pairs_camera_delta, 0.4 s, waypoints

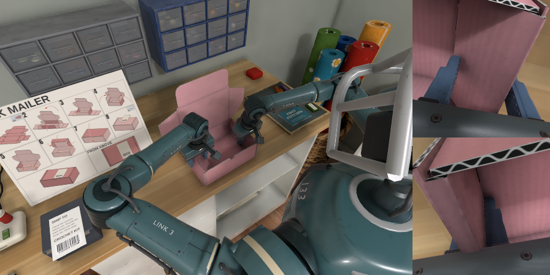R 146 17 916, -7 56 83, -84 42 -35, 10. L -31 81 811, 0 56 83, -83 46 -31, 50. Base. Camera 706, -4 -68 -73

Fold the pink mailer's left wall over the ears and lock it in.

R: position x=+0 y=+11 z=+13 rotation rx=+0.1 ry=-0.2 rz=+0.2 grip=-1 | L: position x=-11 y=+7 z=+6 rotation rx=-0.1 ry=-3.7 rz=+2.5 grip=-15 | base forward=+0 left=+0 turn_left=+0.0
